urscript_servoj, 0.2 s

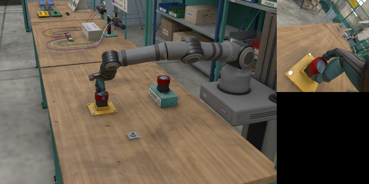R joints -13 74 -45 35 6 74 84, 644 -111 72, 0 0 -100, 6 -100 0, 52, tips 13 7 105, 20 71 105, 5 72 106. Torso joints 574. Base. Camera 887 1089 653, -29 -86 -42, -95 32 2
servoj([-0.2229, 1.2887, -0.7904, 0.6103, 0.1115, 1.2849, 1.4598])
rq_move(91)
set_thumb([0.013, 0.007, 0.105])
set_index([0.020, 0.071, 0.105])
set_middle([0.005, 0.072, 0.106])
set_torso([0.574])
set_base([0.000, 0.000, 0.0000])

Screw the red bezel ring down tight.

servoj([-0.2243, 1.2894, -0.7899, 0.6105, 0.1120, 1.2874, 1.4595])
rq_move(138)
set_thumb([0.014, 0.019, 0.104])
set_index([0.019, 0.064, 0.105])
set_middle([0.005, 0.066, 0.105])
set_base([0.000, 0.000, 0.0002])
